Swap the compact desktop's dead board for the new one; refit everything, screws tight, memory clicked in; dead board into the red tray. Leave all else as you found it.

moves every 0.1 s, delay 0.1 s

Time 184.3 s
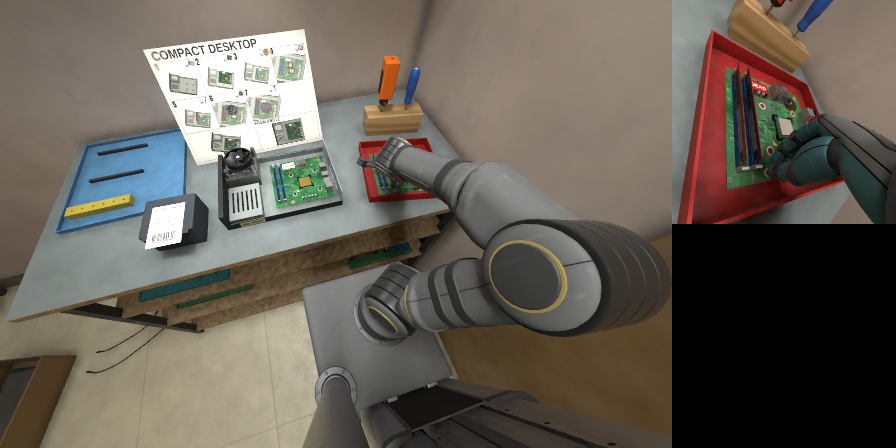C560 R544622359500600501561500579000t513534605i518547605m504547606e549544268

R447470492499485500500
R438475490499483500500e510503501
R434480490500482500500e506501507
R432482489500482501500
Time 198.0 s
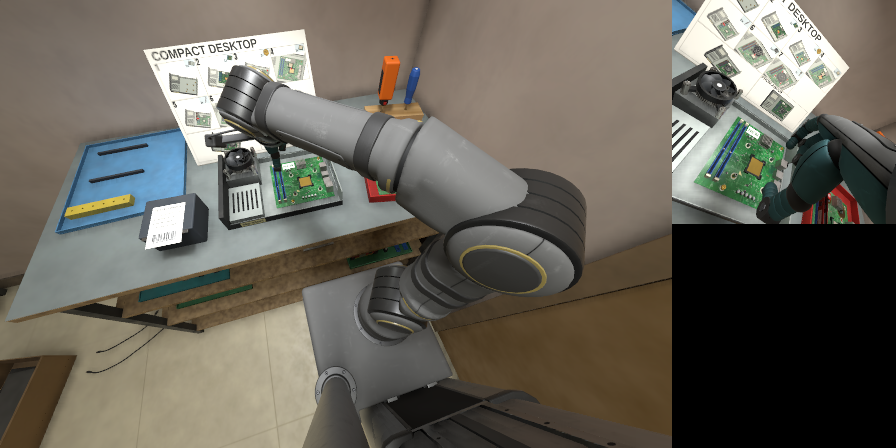C560 R471584346499600500497500600030t513510594i513569597m505537562e540542276

R533445512t500508498i501490494m500500499
R545456517500498500500t500499499i500501498m500500501e516503499
R555470520t500500499i500501500m500500501e522504498
R561484522i500503499e526506496
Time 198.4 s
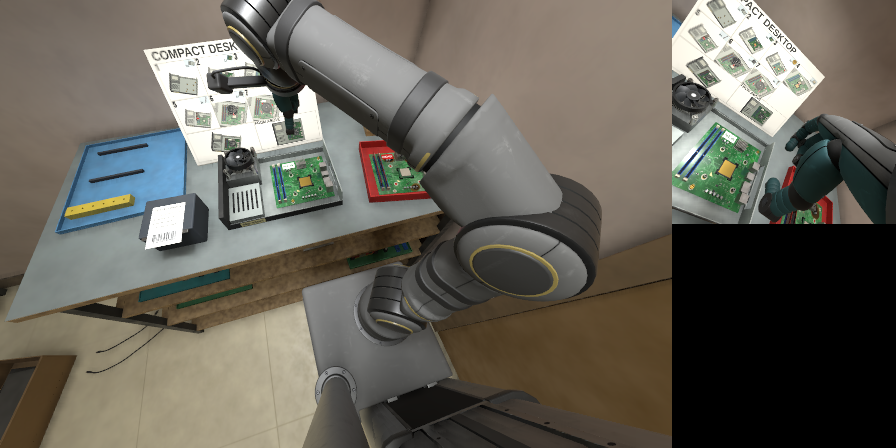C560 R482566350499600500494500600026t513513592i513566593m505537562e543542276

R564495523500499499500
R565504524500499499500
R564513523500498499500
R562521523
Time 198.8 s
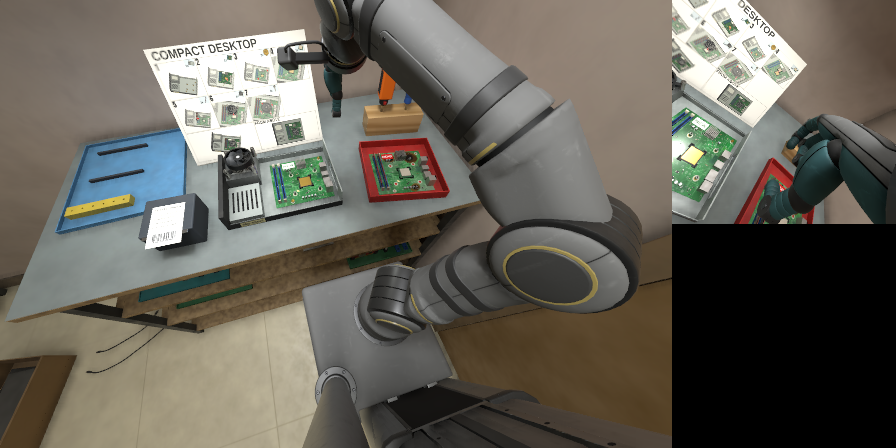C560 R503564358500600500493500600028t513512591i513567591m505537563e552544274

R559529521e525511493
R555537520500499500500
R550544518
R545549517500499500500
